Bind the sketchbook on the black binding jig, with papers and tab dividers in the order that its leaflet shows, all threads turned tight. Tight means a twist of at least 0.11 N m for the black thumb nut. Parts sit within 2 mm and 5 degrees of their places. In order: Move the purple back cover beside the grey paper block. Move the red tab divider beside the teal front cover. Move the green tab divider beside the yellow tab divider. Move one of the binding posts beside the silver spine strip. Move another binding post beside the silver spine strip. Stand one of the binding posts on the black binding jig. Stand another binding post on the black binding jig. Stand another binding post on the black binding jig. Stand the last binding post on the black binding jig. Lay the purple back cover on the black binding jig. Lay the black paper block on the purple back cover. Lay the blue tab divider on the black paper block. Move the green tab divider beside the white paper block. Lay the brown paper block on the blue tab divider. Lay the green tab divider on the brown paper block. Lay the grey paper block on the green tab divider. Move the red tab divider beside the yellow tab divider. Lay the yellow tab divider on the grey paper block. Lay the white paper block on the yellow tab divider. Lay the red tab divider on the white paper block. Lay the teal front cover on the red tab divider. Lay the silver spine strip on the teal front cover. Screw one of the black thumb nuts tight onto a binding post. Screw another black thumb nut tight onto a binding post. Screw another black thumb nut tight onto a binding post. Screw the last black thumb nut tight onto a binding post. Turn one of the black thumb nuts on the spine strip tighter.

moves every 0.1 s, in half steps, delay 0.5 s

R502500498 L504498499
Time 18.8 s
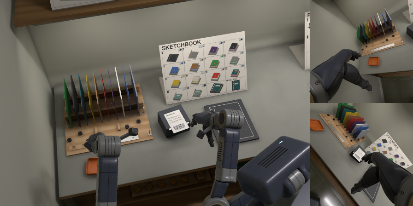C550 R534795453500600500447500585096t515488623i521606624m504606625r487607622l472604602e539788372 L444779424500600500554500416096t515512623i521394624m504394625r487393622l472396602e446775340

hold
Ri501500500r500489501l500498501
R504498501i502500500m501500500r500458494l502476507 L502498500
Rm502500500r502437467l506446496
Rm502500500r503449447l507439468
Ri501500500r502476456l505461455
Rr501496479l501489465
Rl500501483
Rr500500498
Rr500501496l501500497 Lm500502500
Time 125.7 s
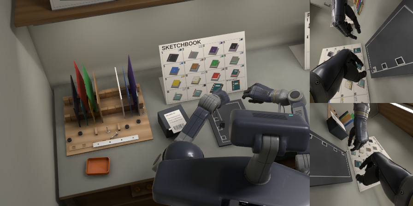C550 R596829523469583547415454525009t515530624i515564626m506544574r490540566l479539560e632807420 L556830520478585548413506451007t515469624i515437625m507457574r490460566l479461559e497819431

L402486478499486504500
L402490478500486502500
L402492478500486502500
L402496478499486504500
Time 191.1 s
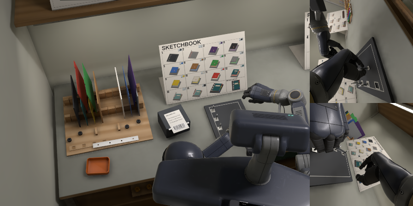C550 R596829523469583547415454525009t515530624i515564626m506544574r490540566l479539560e632807420 L578843492469582548416499446002t515465624i516441626m506456574r490460566l479461559e508826420

Lt500493498i501508498m500500497r500500497l501500497
hold
Lt501492498m500500497r500500497
Lm500500497r500500497l501499498
Lm500500497l500500498
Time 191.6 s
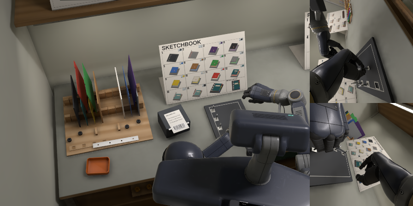C550 R596829523469583547415454525009t515530624i515564626m506544574r490540566l479539560e632807420 L578843492469582548416499446000t515463624i516445625m506456573r490460566l479461559e508826420

Lt501492497i501507497m500500497r500500497l500500498
Lt501493498i501506498m500500497r500499497l500500498
Lt501497499i501503499m500500497l500499498
Li501502500m500500499l500499499
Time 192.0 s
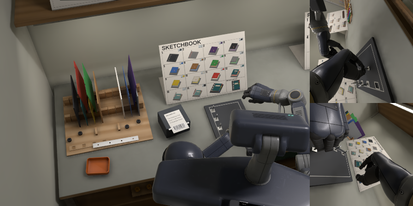C550 R596829523469583547415454525009t515530624i515564626m506544574r490540566l479539560e632807420 L578843492469582548416499446000t515462624i516446625m506456569r490460562l479461556e508826420

Lt501498499i500503499m500500501r499499501l500499501
L500492498
L500480500m500500502l500500501
L493472495498502502500
L480470485489508504500
L468476475483514505500
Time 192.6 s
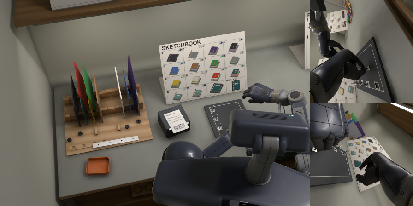C550 R596829523469583547415454525009t515530624i515564626m506544574r490540566l479539560e632807420 L578842492469582548416499446000t515462624i517445625m506456565r490459558l479460553e508826420

L458488469479518507500t500496499r500500501l501500501
L456500469476520508500t501495499i501504499l501500500
L459510475476518508500t501494499i501505499m500500499r500500499
L470518485483512505500t501493498i501506498m500500498r500499498l500500498
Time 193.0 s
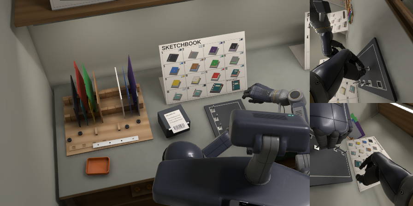C550 R596829523469583547415454525009t515530624i515564626m506544574r490540566l479539560e632807420 L577838491469583547415498447000t515463624i516446625m506456567r490459559l478459554e508825423

L486524498t501494498i501505498m500500497
L495520503t500497499i500503499m500500499l500500499
Lm500500501l501500501
Lr500501501
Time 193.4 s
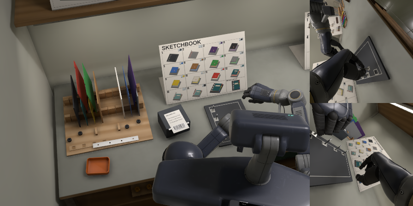C550 R595829523469583547415454524009t515530624i515564626m506544574r490540566l479539560e632807420 L568837485470588537409486461000t515462624i517446625m506456567r490459560l479459554e504826421

L500500498m500500502
hold
hold
hold
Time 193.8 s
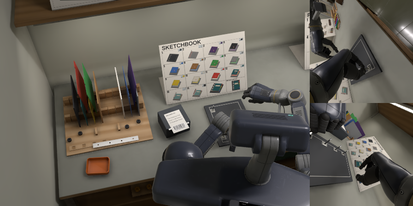C550 R596829523469583547415454525009t515530624i515564626m506544574r490540566l479539560e632807420 L565841485470589534408482465000t515462624i516446625m506456565r490458558l478459553e504826419

L502498498503494496500
L504498501505488495500
L502500500505492497500
L500502498
L500502498
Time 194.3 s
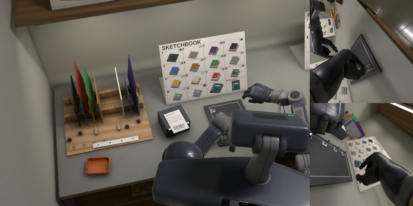C550 R596829523469583547415454525009t515530624i515564626m506544574r490540566l479539560e632807420 L566841485470589534408482465000t515462624i516446625m506456567r490459559l479459554e504826419

L500504500
L502502500
L502500500
L502500502
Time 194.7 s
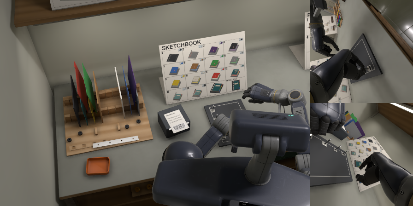C550 R596829523469583547415454525009t515530624i515564626m506544574r490540566l479539560e632807420 L566842485470589534410485460000t515462624i516446625m506456567r490459559l479459554e504827417

L502500502
L502502500
L500504498502500498500
L497504493511500492500
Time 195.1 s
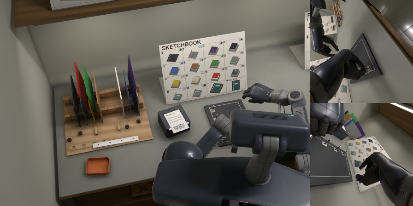C550 R596829523469583547415454525009t515530624i515564626m506544574r490540566l479539560e632807420 L567842485470589534410485460000t515462624i516446625m506456567r490459559l479459554e504827417

L494502489520500487500
L490502486523500483500t502497499i501505498r500500501l500500501
L492502487523500485500t502496499i501506498
L495500491516500490500t502495499i501506498m500500499r500499499l500500499
